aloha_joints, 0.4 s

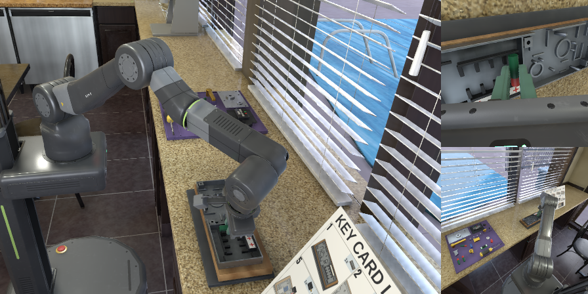R joints 51 68 32 17 100 -50, 473 -498 929, 1 46 -89, 2 89 46, 12. Torso joints 481. Base. Camera 261 -1140 1544, 23 83 -51, 97 -24 5
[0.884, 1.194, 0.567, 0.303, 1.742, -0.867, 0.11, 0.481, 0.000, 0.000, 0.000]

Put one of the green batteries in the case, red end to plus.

[0.884, 1.197, 0.573, 0.303, 1.733, -0.869, 0.20, 0.481, 0.000, 0.000, 0.000]
